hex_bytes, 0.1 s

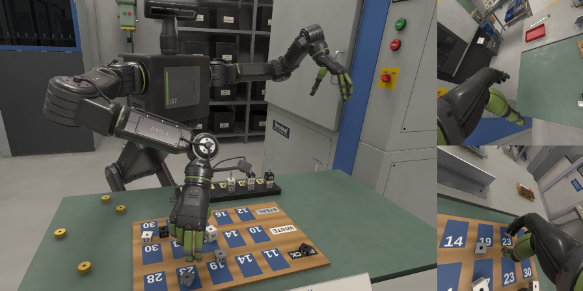R -32 418 480, 1 100 0, -17 0 -98, 34, tips 15 22 124, 23 71 125, 7 71 125, -10 40 66, -21 39 60. L 391 144 949, 0 100 0, -72 0 70, 96, tips 15 12 123, 21 -106 124, 4 -106 125, -13 -107 122, -28 -104 102. Base. Camera 480, 1 34 94, 100 -3 0

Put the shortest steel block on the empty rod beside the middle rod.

7E487E81F8087FC832A56800800800800800800800800800800800800800800800800800800800800800000800800800800800800800800800800800800800800800800800800
